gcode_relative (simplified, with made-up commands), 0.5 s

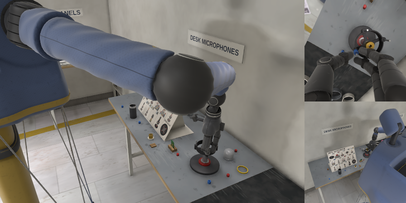R 609 -545 137, 5 6 -100, 92 38 7, 6, tips 0 -16 175, 15 19 178, -15 6 174. Base. Camera -54 -1106 797, 49 74 -45, 82 -57 -3

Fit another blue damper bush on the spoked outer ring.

G91 G1 X-6.9 Y-9.0 Z23.0 A-0.4 B0.7 C-3.7 S18.2
M100 (thumb) 0.0 -5.1 0.7
M100 (index) 0.0 0.9 0.5
M100 (middle) 0.0 11.2 3.1
